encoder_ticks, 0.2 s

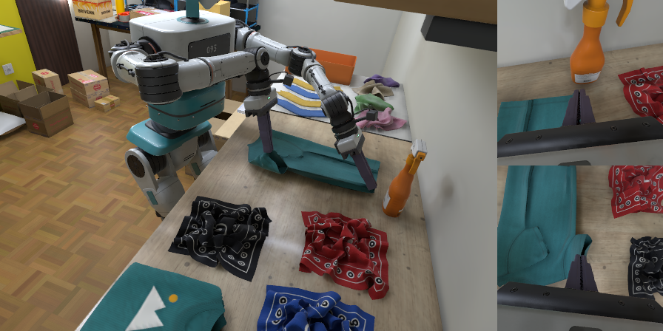R joints 103 29 -93 116 -96 87 -103, 441 -79 954, 30 -1 -95, 16 -99 6, 2. L joints 86 3 -91 51 54 -61 70, 740 29 904, 65 1 -76, 16 -98 13, 3. Torso joints 323. Base. Camera 820 -808 1466, -42 70 -58, 82 57 9
3217,2381,987,3367,953,3040,879,2,3023,2083,1007,2633,2661,1349,2846,3,323,0,0,2048

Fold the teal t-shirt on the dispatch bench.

3232,2329,1002,3337,975,3061,898,0,3025,2117,1015,2674,2660,1351,2858,2,323,0,0,2048
